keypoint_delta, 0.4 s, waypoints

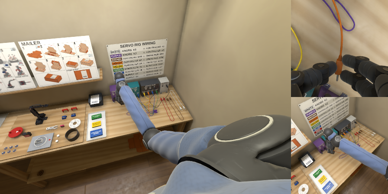R -199 850 790, -1 100 0, -70 -1 -71, 6, tips 0 -16 176, 15 13 178, -15 12 178. Base. Head -34 45. Camera 943, 0 71 70, 100 0 0

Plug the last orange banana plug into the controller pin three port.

R509500526500499492501500510t500517492i500487494m500487494 E501500
